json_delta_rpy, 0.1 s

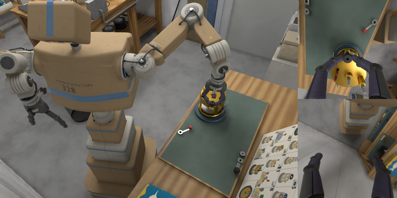R 265 -101 286, 0 0 -100, 0 100 0, 126, tips 0 -74 146, 0 74 147. L -9 591 178, 0 0 -100, -13 -99 0, 19, tips 0 19 145, 0 -16 146. Base. Camera 727 460 999, -66 -16 -74, -15 98 -8

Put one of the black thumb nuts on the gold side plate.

{"left": {"position": {"x": 0.1, "y": -0.1, "z": -2.3}, "grip": 0.03}}
